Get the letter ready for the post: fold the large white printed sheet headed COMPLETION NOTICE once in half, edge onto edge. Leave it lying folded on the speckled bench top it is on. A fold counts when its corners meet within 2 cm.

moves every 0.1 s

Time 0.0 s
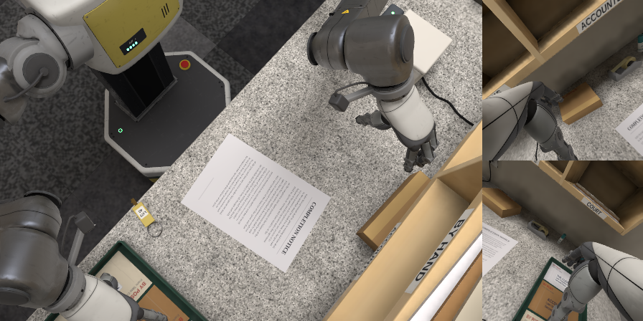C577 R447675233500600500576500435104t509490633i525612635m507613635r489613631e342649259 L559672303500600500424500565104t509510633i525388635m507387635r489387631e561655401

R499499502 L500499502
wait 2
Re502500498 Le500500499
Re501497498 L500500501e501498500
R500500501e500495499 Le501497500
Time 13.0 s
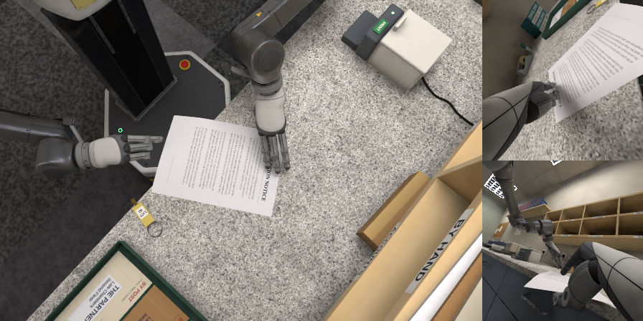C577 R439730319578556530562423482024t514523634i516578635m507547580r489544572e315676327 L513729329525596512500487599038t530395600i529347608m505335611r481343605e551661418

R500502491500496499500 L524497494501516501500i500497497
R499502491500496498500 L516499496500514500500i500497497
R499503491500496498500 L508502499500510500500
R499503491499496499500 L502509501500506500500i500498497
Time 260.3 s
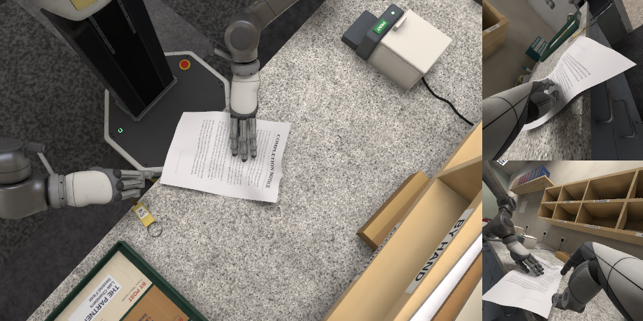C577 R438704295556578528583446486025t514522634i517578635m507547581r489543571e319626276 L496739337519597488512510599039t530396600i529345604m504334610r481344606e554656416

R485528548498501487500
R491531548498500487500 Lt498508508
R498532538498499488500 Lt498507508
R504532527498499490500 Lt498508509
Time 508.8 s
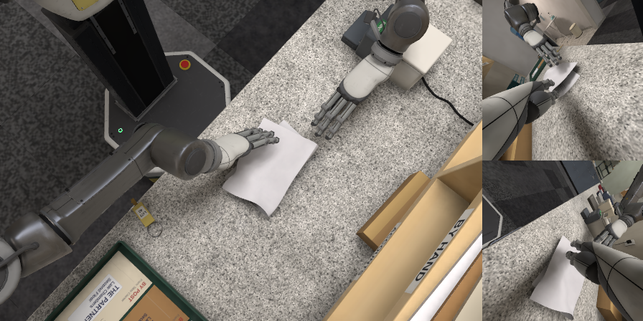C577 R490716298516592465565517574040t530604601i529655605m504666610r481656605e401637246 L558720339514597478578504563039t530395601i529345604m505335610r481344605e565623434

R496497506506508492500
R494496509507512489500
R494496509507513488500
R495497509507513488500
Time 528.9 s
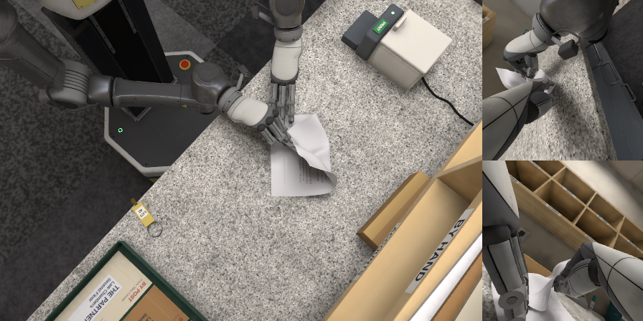C577 R519719316563556446543417464000t517542635i519555636m507548568r489547560e389710347 L523736360530595497523495597040t530396601i529345604m505334610r481344605e563633435

Rt502517495
Rt502517495
Rt502516494
Rt502516494
Rt502516494 Li504504504
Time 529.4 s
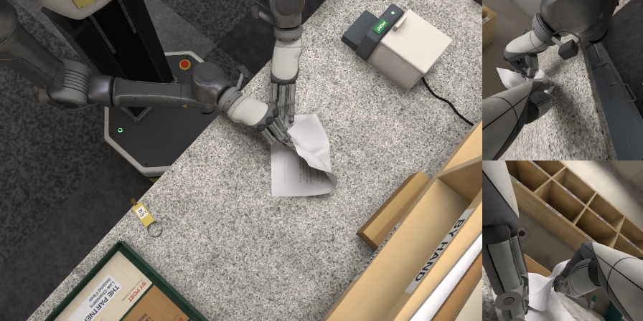C577 R519719316563556446543417464000t517542635i519555636m507548568r489547560e389710347 L523736360530595497523496597040t530396601i529345605m505335610r481344605e563633435

Rt502517495
Rt502517495
Rt502517495
Rt502516494 Li503504504
Rt502516494
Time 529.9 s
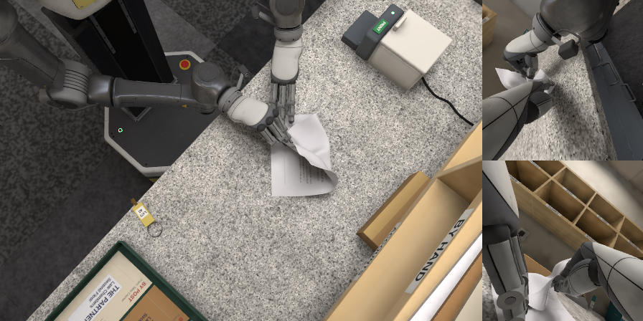C577 R519719316563556446543417464000t517542636i519555636m507548568r489547560e389710347 L523736360530595497523496597040t530396601i529345604m505334610r481344605e563633435

Rt502516494
Rt502517495
Rt502517495 Li503504505
Rt502517495
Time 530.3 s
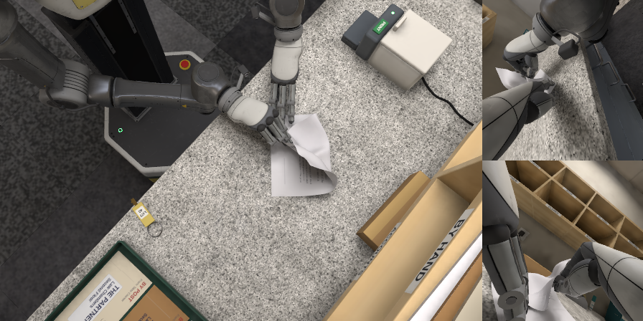C577 R519719316563556446543417464000t517542636i519555636m507548568r489547560e389710347 L523736360530595497523495597040t530396601i529345604m505334610r481344605e563633435

Rt502516494
Rt502516494 Li503504504
R499499499t502516494
Rt502517495
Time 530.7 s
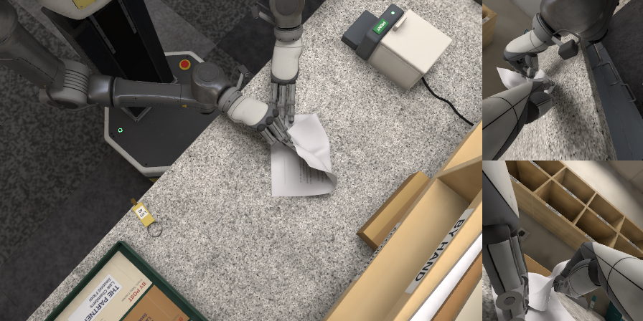C577 R519719316563556446543417464000t517542635i519555636m507548568r489547560e389710347 L523736360530595497523496597040t530396601i529345604m505335610r481344605e563633435

Rt502517495
Rt502517495
Rt502516494
Rt502516494
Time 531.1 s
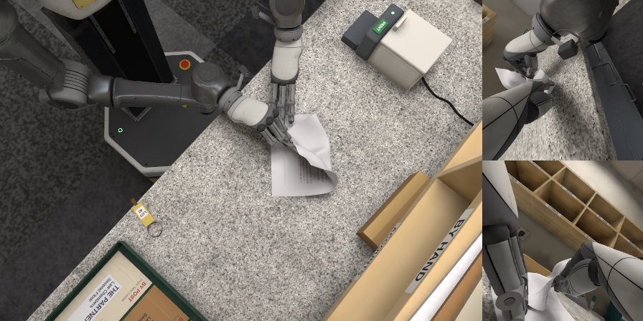C577 R519719316563556446543417464000t517542636i519555636m507548568r489547560e389710347 L523736360530595497523496597040t530396601i529345604m505334610r481344605e563633435

Rt502516494
Rt502517495
Rt502517495
Rt502517495 Li502505505
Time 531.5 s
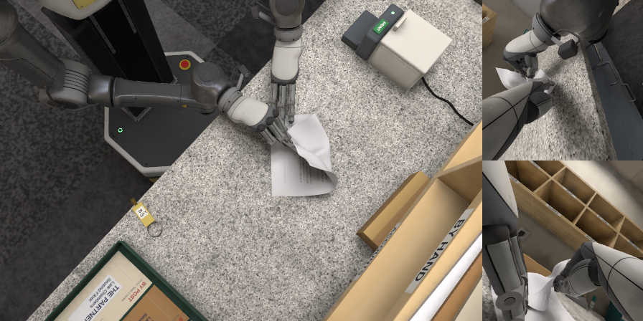C577 R519719316563556446543417464000t517542636i519555636m507548568r489547560e389710347 L523736360530595497523496597040t530396601i529345604m505334610r481344605e563633435

Rt502516494
Rt502516494
Rt502516494
Rt502517495
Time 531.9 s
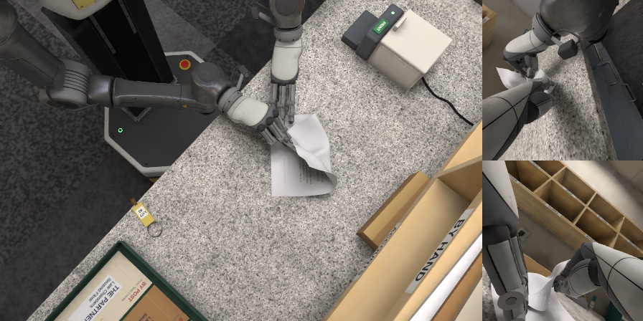C577 R519719316563556446543417464000t517542635i519555636m507548568r489547560e389710347 L523736360530595497523495597039t530396601i529345604m505334610r481344605e563633435

Rt502517495
Rt502517495
Rt502516494
Rt502516494
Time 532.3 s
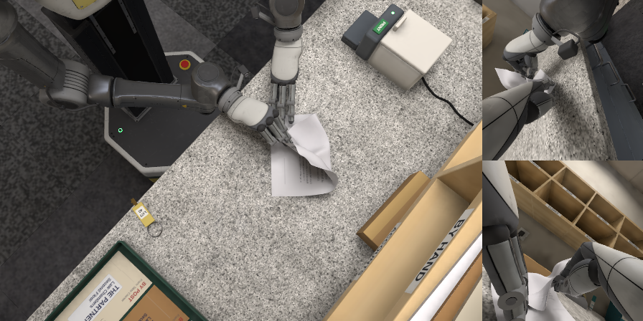C577 R519719316563556446543417464000t517542636i519555636m507548568r489547560e389710347 L523736360530595497523495597039t530396601i529345604m505334610r481344605e563633435

Rt502516494
Rt502517495 Lm500499500
Rt502517495
Rt502517495 Li502505506
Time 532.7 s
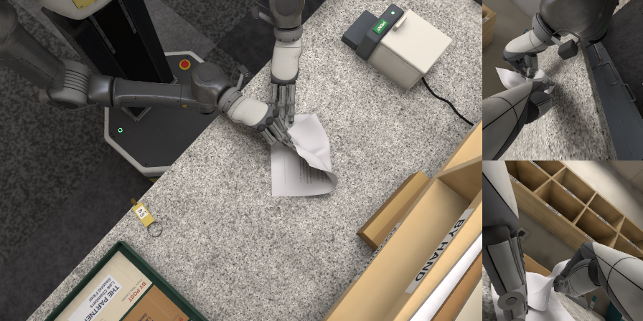C577 R519719316563556446543417464000t517542636i519555636m507548568r489547560e389710347 L523736360530595498523495597040t530396601i529345604m505333610r481344605e563633434

R495499500500499499500t502516494
R490498500500496498500t502516494 Lm500501500
R487498500499495498500t502516494
R487498500499494498500t502517495
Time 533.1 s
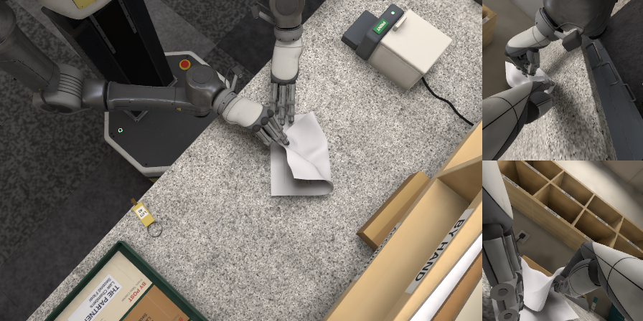C577 R516718316566554449542416466000t517542635i519555635m507548568r489547560e385710344 L523736360530595497523496597039t530396601i529345605m505335610r481344605e563633435

R487499500499494499500t502517495
R487499500499495499500t502517495
R488499500498495498500t502517494
R488499500498495497500t502517494 Li503504505
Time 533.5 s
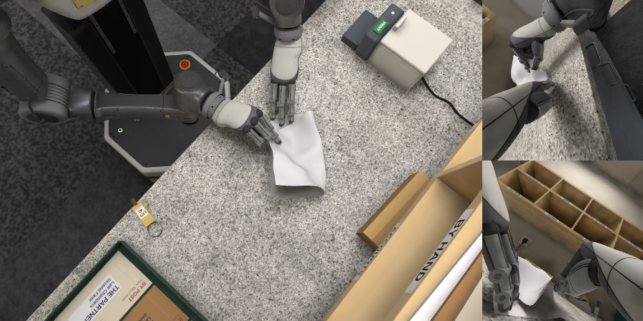C577 R511718317571552453543415471000t517542636i519555636m507548568r489547560e378710337 L523736360530595497523496597039t530396601i529345605m505335610r481344605e563633435

R488501500499495497500t502517494
R487502500499496498500t502517494 Li503503504
R487502500499496498500t502517494 Li503505505
R488503500499496497500t502517494
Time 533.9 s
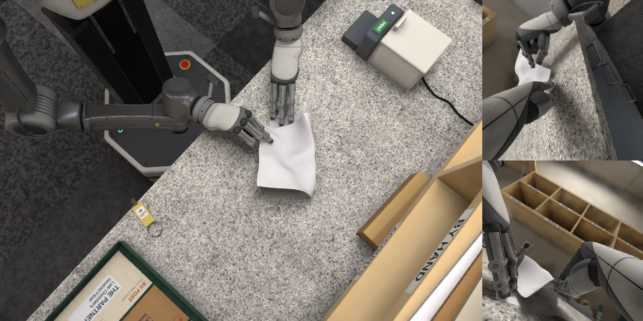C577 R507718317576549457542413475000t517542635i519555635m507548568r489547560e372708329 L523736360530595497523496597039t530396601i529345605m505335610r481343605e563633435

R488503500499496497500t502517494 Li503504503
R488504500499496498500t502517495
R492503500499497499500t502517495 Li503503502
R496501500t502517495 Li503503502
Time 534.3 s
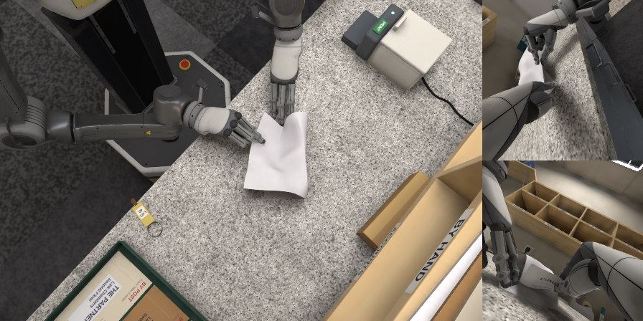C577 R502720317579546460541411479000t517542636i519555635m507548568r489547560e369707322 L522736360530595497523496597039t530396601i529346606m505335610r481344605e563633435

Rt502517494 Li503503501
Rt502517494 Li503502500
Rt502517494 Li503501500
Rt502517494 Li503503502
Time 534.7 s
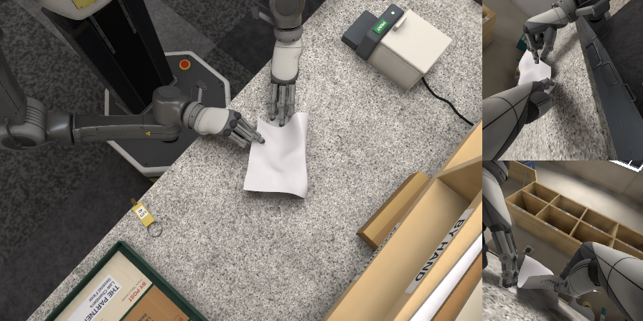C577 R502720317580546460541411479000t517542636i519554635m507548568r489547560e369706322 L523736360530595498523495597039t531395601i529345603m505334609r481343605e563633435

Rt502517494 Lt500499500i503503502m500500501
R500499501t502517494
Rt502517495 Lt500501501i502503503
Rt502517495 Lt499502503
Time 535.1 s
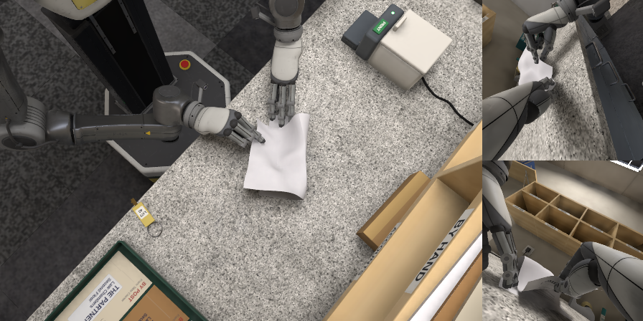C577 R503720317580546460541411479000t517541636i519554635m507548568r489547560e369707322 L523736360530595498523495597039t531395600i530345602m505333609r481343605e563633434

Rt502517494 Lm500502502
Rt502517494 Lt500501501i501503504
Rt502517494
Rt502517494 L500497501i501503504
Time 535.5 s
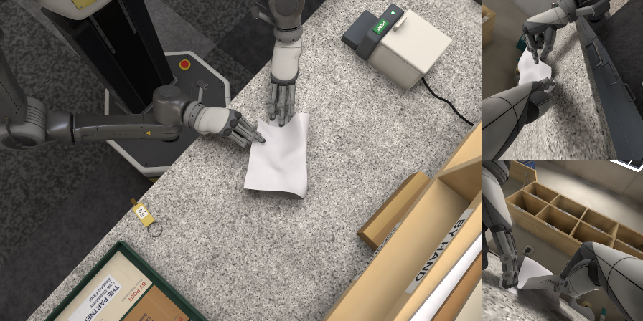C577 R503720317580546460541411479000t517542636i519554635m507548568r489547560e369707322 L523736360530595498523495597039t531395601i530345603m505334609r481343605e563633434

Rt502517494 L501492502t500501501i501504505m500502502
Rt502517495 L502490505m500501501
Rt502517495 L502491509i499500501m500499499
Rt502517495 L505493514i499497498
